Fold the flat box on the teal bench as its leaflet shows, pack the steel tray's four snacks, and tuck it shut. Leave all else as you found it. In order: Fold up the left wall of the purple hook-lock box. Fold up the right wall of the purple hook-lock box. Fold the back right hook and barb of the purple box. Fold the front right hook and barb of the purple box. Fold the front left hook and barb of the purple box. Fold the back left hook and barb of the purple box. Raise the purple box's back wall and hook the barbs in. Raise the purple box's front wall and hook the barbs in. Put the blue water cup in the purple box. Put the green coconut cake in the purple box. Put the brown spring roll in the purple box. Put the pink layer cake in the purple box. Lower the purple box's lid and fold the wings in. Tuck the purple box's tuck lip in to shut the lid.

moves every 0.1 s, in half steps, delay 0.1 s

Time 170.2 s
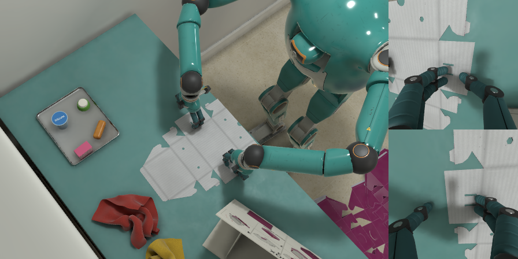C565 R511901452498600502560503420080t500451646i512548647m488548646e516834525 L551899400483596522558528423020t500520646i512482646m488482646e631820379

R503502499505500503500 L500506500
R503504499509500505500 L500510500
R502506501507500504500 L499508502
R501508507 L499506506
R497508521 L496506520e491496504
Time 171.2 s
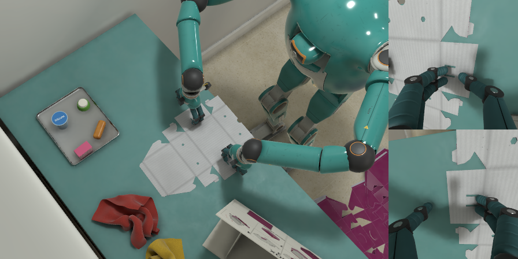C565 R511900457496600506560507420081t500451646i512550646m488550646e515834527 L550900405483596522558527423019t500518645i512482646m488482646e629819380

R516488484496500498500e502490492 L517484482t500501501
R529500477496500495500i500499500 L527496476
R523510483496500495500 L521510482t500499500
R508516493i500501500 L507514492
R500514500i500501500 L498510499
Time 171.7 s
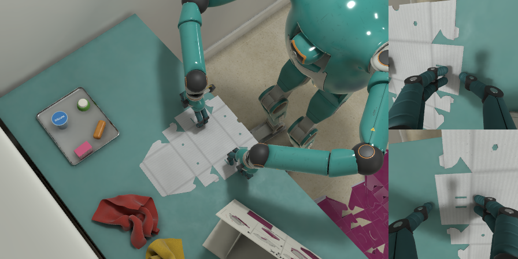C565 R515900453498600503560503420079t500451646i512547647m488548647e516834526 L555899401483596522558528423020t500519646i512482646m488482646e634818378

R499510502 L499508502
R499508502
R499508502502500501500 L500504500
Rm500501500 L500504500t500501500
R499508502 L500504500
hold
Rm500501500
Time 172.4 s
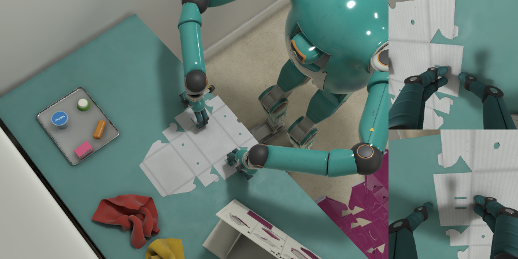C565 R515901453498600501560502420079t500451646i512548647m488548647e516835526 L554900401483596522558528423019t500518645i512482646m488482646e634819378

hold
Ri500501500 L495502504500502500500
L491502509t500502501
L487502511t500502501
Rm500501500 L490502510
L492502507
L494500506
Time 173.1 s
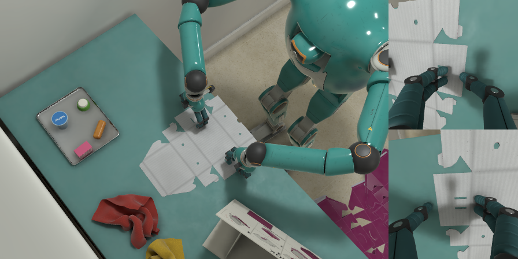C565 R515901453498600502560502420079t500451646i512548646m488548646e516835526 L553899403484596521558527423022t500521646i512482646m488482646e632819378

L495494504
Rm500502500 L495488504t500497499
Ri500502500 L495480504
L494474506t500495498
L492470510t500494498
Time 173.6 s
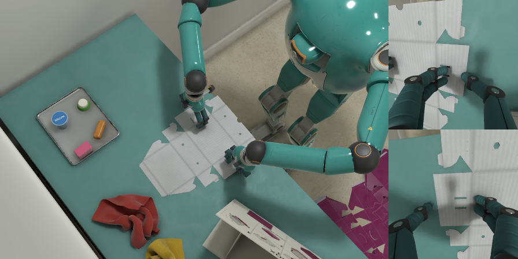C565 R515901453498600502560502420080t500451646i512548646m488548646e516835526 L552897403484596521557527423024t500523647i512482646m488482646e632818378

Ri500502501 L488466514t500493498
L485464519t500493498
L479466525t500492498e484476509
L476472530t500492498e478484511
Rm500499500 L474476536e475492512
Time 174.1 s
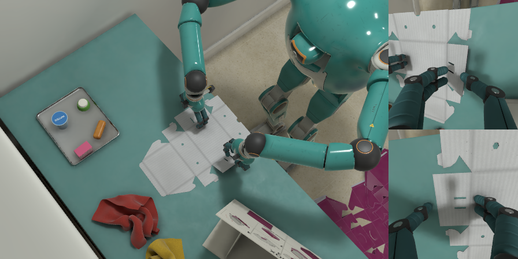C565 R515901453498600502560502420079t500451646i512546647m488549646e516835526 L550888406484596521557527423022t500521646i512482646m488482646e630813379

L473486537t500494499e472494514
Ri500505500 L470490538
Ri500506500 L470498538t500500501
L470504538t500503501
L471510536t500505502
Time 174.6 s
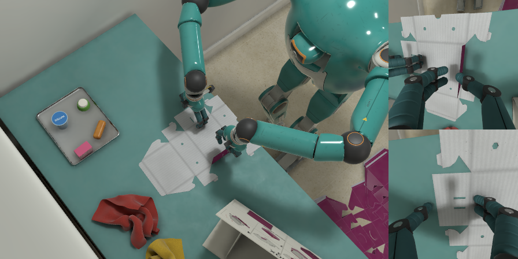C565 R515901453498600502560502420079t500451646i512546646m488548646e516835526 L543884416484596522557527423013t500513643i512482646m488482646e623811383

Ri500506500 L474516536t500506502
L476520530504500502500t500505502
Ri500507501 L480522523507500504500t500504501
L485526519510500508500t500502500
L488532514511500509500
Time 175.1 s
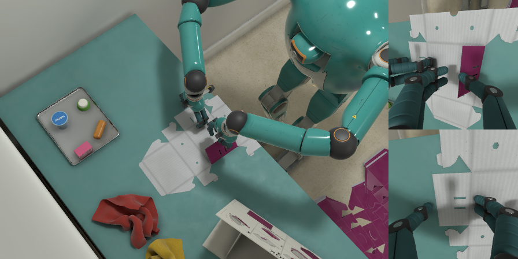C565 R515901453498600502560502420080t500451646i512547646m488549646e516835526 L537888425482595524557530423020t500519646i512482646m488482646e616815388

Ri500507500 L491532509511500509500e507524495
L494530506511500509500t500499500
L497528505510500508500
L499526502508500507500
L498516499504500505500
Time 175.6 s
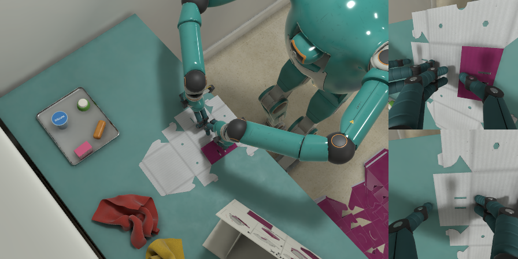C565 R515901453498600502560502420080t500451646i512548647m488548646e516835526 L534896428476591533554541427020t500519646i512482646m488482646e617822387

L498506499
L495490504498500499500t500502501
Ri500505500 L495472504494500494500t500503501
L502452496489500491500
L513442484487500491500t500501500
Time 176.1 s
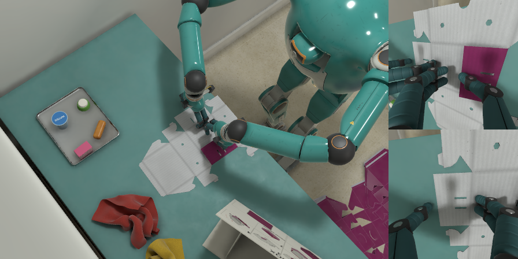C565 R515901453499600502560502420081t500451646i512549647m488548646e516835526 L534894428475591533554541427019t500519646i512482646m488482646e617822387

Ri500504500 L526440466487500491500e513446493
L537448450489500491500t500499500e527450485
Ri500503500 L547464435492500493500e543466476
R502506501 L551484432495500493500t500504500i500495500m500495500
R503490499500500500500 L534494455490500490500t500505500
